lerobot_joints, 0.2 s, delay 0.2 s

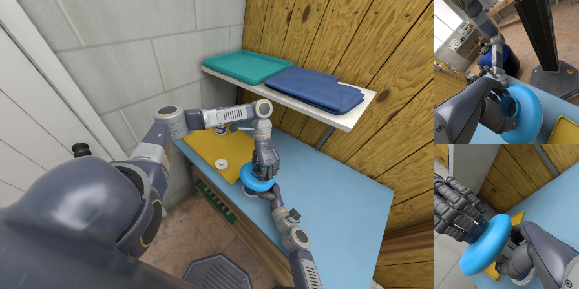R joints -79 -6 54 83 108 -23 -20, 465 71 72, 11 99 -9, 99 -11 1, 53, tips 16 12 124, 21 80 125, 4 80 125, -12 85 122, -28 79 109. L joints 27 82 -86 69 118 -91 -91, 461 77 162, 0 -1 -100, 69 73 0, 53, tips 16 -11 125, 22 -79 126, 4 -80 126, -13 -72 122, -28 -75 109. Torso joints 605. Base. Camera 102 42 647, 59 37 -72, 53 -85 0
{"right_j1.pos": -79.1, "right_j2.pos": -5.6, "right_j3.pos": 54.2, "right_j4.pos": 83.4, "right_j5.pos": 108.2, "right_j6.pos": -23.2, "right_j7.pos": -19.9, "right_grip.pos": 55, "right_thumb_x.pos": 15.6, "right_thumb_y.pos": 12.2, "right_thumb_z.pos": 124.4, "right_index_x.pos": 20.9, "right_index_y.pos": 80.2, "right_index_z.pos": 125.4, "right_middle_x.pos": 3.5, "right_middle_y.pos": 80.5, "right_middle_z.pos": 125.4, "right_ring_x.pos": -12.4, "right_ring_y.pos": 85.0, "right_ring_z.pos": 121.8, "right_little_x.pos": -27.6, "right_little_y.pos": 79.4, "right_little_z.pos": 109.0, "left_j1.pos": 27.3, "left_j2.pos": 82.2, "left_j3.pos": -86.2, "left_j4.pos": 69.2, "left_j5.pos": 118.3, "left_j6.pos": -91.4, "left_j7.pos": -91.4, "left_grip.pos": 55, "left_thumb_x.pos": 15.6, "left_thumb_y.pos": -11.1, "left_thumb_z.pos": 124.6, "left_index_x.pos": 21.9, "left_index_y.pos": -78.6, "left_index_z.pos": 125.5, "left_middle_x.pos": 3.6, "left_middle_y.pos": -79.7, "left_middle_z.pos": 125.5, "left_ring_x.pos": -12.6, "left_ring_y.pos": -72.0, "left_ring_z.pos": 121.6, "left_little_x.pos": -27.7, "left_little_y.pos": -74.7, "left_little_z.pos": 109.1, "t1.pos": 605.1, "forward.pos": 0.0, "left.pos": 0.0, "turn_left.pos": 0.0}

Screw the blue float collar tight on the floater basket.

{"right_j1.pos": -79.2, "right_j2.pos": -5.5, "right_j3.pos": 54.2, "right_j4.pos": 83.3, "right_j5.pos": 108.0, "right_j6.pos": -23.2, "right_j7.pos": -19.6, "right_grip.pos": 40, "right_thumb_x.pos": 18.0, "right_thumb_y.pos": 50.3, "right_thumb_z.pos": 114.4, "right_index_x.pos": 20.6, "right_index_y.pos": 61.0, "right_index_z.pos": 121.8, "right_middle_x.pos": 3.6, "right_middle_y.pos": 69.4, "right_middle_z.pos": 123.2, "right_ring_x.pos": -12.3, "right_ring_y.pos": 79.0, "right_ring_z.pos": 121.3, "right_little_x.pos": -27.3, "right_little_y.pos": 76.9, "right_little_z.pos": 109.2, "left_j1.pos": 33.5, "left_j2.pos": 81.0, "left_j3.pos": -86.1, "left_j4.pos": 77.1, "left_j5.pos": 115.9, "left_j6.pos": -81.5, "left_j7.pos": -75.6, "left_grip.pos": 66, "left_thumb_x.pos": 15.1, "left_thumb_y.pos": -6.4, "left_thumb_z.pos": 124.5, "left_index_x.pos": 21.8, "left_index_y.pos": -84.8, "left_index_z.pos": 125.5, "left_middle_x.pos": 3.7, "left_middle_y.pos": -86.0, "left_middle_z.pos": 125.5, "left_ring_x.pos": -12.6, "left_ring_y.pos": -82.0, "left_ring_z.pos": 121.7, "left_little_x.pos": -27.7, "left_little_y.pos": -84.0, "left_little_z.pos": 109.1, "t1.pos": 605.7, "forward.pos": 0.1, "left.pos": -0.1, "turn_left.pos": 0.0}
